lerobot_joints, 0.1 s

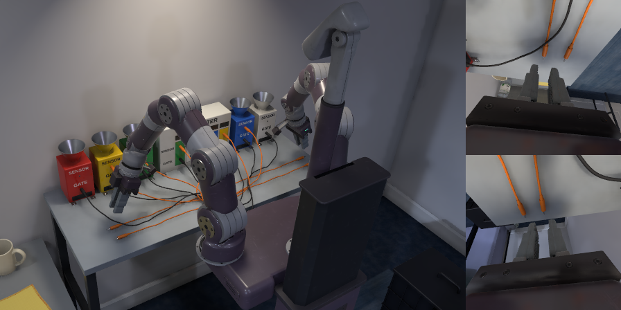R joints 21 17 35 89 -38 36 96, 426 -419 881, 1 -39 -92, 100 5 -1, 20. L joints 11 15 30 100 -39 38 111, 413 343 885, -2 39 -92, -100 0 2, 20. Torso joints 627. Base. Camera -717 739 1907, 67 -48 -57, -55 -83 7
{"right_j1.pos": 21.5, "right_j2.pos": 16.5, "right_j3.pos": 34.9, "right_j4.pos": 89.0, "right_j5.pos": -37.6, "right_j6.pos": 36.3, "right_j7.pos": 95.8, "right_grip.pos": 22, "left_j1.pos": 10.7, "left_j2.pos": 14.9, "left_j3.pos": 29.5, "left_j4.pos": 100.4, "left_j5.pos": -38.7, "left_j6.pos": 38.1, "left_j7.pos": 110.6, "left_grip.pos": 22, "t1.pos": 627.3, "forward.pos": 0.0, "left.pos": 0.0, "turn_left.pos": 0.0}

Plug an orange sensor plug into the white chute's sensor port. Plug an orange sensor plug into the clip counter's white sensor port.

{"right_j1.pos": 21.2, "right_j2.pos": 17.9, "right_j3.pos": 37.1, "right_j4.pos": 87.9, "right_j5.pos": -40.5, "right_j6.pos": 34.7, "right_j7.pos": 100.6, "right_grip.pos": 22, "left_j1.pos": 10.7, "left_j2.pos": 16.5, "left_j3.pos": 32.0, "left_j4.pos": 99.2, "left_j5.pos": -42.2, "left_j6.pos": 36.6, "left_j7.pos": 116.6, "left_grip.pos": 22, "t1.pos": 627.5, "forward.pos": -0.1, "left.pos": -0.1, "turn_left.pos": 0.0}
